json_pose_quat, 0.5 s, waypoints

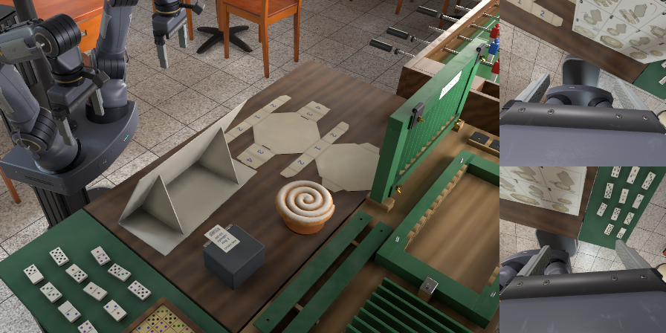R 399 -357 382, 0 0 -100, 0 -100 0, 110. L 446 11 381, 0 0 -100, 0 -100 0, 110. Base. Camera 1048 -1044 1046, -25 69 -68, 94 33 0
{"right": {"position": [0.399, -0.357, 0.382], "rotation": [0.001, -1.000, 0.000, 0.001], "gripper": 0.110}, "left": {"position": [0.446, 0.011, 0.381], "rotation": [0.000, -1.000, 0.000, 0.000], "gripper": 0.110}, "base": [0.000, 0.000, 0.000]}

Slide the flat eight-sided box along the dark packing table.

{"right": {"position": [0.399, -0.357, 0.383], "rotation": [0.000, -1.000, 0.000, 0.000]}, "base": [0.007, 0.025, -0.015]}
